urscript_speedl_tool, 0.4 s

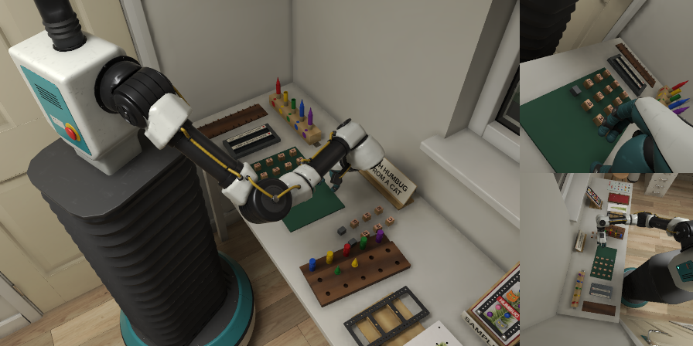R 136 971 830, 0 100 3, -72 -2 70, 32, tips 15 23 124, 24 70 125, 7 70 126, -10 40 66, -21 40 59. Base. Camera 1850, -5 74 67, 100 7 0

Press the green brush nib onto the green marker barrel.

speedl(in_tool([0.177, -0.179, 0.028, 0.02, 0.01, -0.72]), a=5)
rq_move(171)
set_thumb([0.000, 0.000, 0.000])
set_index([0.000, 0.000, 0.000])
set_middle([0.000, 0.000, 0.000])
set_ring([0.000, 0.000, 0.000])
set_little([0.000, 0.000, 0.000])
set_base([0.000, 0.000, 0.000])
